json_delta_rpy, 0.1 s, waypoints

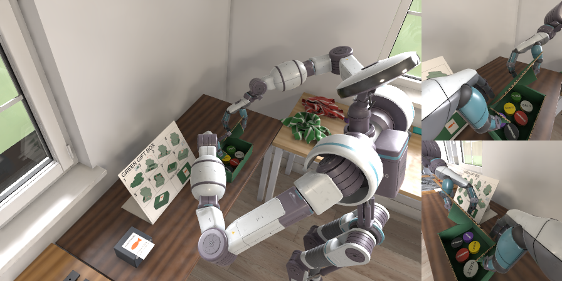R 655 -113 162, -27 32 -91, 78 63 -1, 51, tips 22 23 153, 30 95 155, 6 92 154. L 634 82 172, -17 -39 -90, -92 40 1, 50, tips 23 -22 153, 30 -92 155, 6 -93 155. Base. Camera -60 1040 1361, 44 -57 -69, -79 -62 1

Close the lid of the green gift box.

{"right": {"position": {"x": -18.1, "y": -6.9, "z": -31.0}, "rotation": {"roll": -0.1, "pitch": 0.3, "yaw": 6.4}, "grip": 0.30, "thumb": {"thumb_x": 1.0, "thumb_y": 2.4, "thumb_z": -0.4}, "index": {"index_x": 0.0, "index_y": -4.0, "index_z": 0.0}, "middle": {"middle_x": 0.0, "middle_y": -0.9, "middle_z": 0.4}}, "left": {"position": {"x": -14.9, "y": 0.9, "z": -29.1}, "rotation": {"roll": -0.2, "pitch": -0.4, "yaw": -0.4}, "grip": 0.29, "thumb": {"thumb_x": 0.4, "thumb_y": -4.8, "thumb_z": -0.1}, "index": {"index_x": -0.1, "index_y": 0.2, "index_z": 0.0}, "middle": {"middle_x": 0.1, "middle_y": 0.5, "middle_z": 0.5}}, "base": {"forward": 0.9, "left": -0.3, "turn_left": 0.0}}
